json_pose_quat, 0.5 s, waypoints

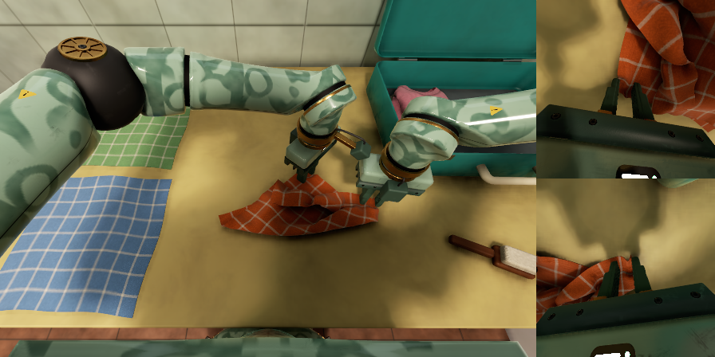R 416 -217 794, 0 0 -100, -17 -99 0, 21. L 481 -85 794, 0 0 -100, -73 68 0, 21. Base. Head 0 58. Camera 187 0 1241, 53 0 -85, 0 -100 0
{"right": {"position": [0.416, -0.217, 0.794], "rotation": [0.001, -0.996, 0.085, -0.001], "gripper": 0.021}, "left": {"position": [0.481, -0.085, 0.794], "rotation": [0.002, 0.401, -0.916, 0.002], "gripper": 0.021}, "base": [0.000, 0.000, 0.000], "head": [0.002, 1.011]}

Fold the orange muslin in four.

{"right": {"position": [0.416, -0.216, 0.792], "rotation": [0.001, -0.996, 0.085, 0.002], "gripper": 0.017}, "left": {"position": [0.481, -0.084, 0.791], "rotation": [0.002, 0.401, -0.916, 0.001], "gripper": 0.017}}
